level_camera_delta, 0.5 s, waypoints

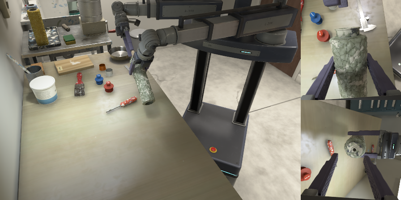R -93 527 1033, 29 60 -75, 19 -80 -57, 56. L -55 591 952, -24 87 42, 92 8 38, 61. Camera 750, 0 63 78, 100 -1 0

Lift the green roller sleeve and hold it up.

R514494479496504502500 L491486513515508496490
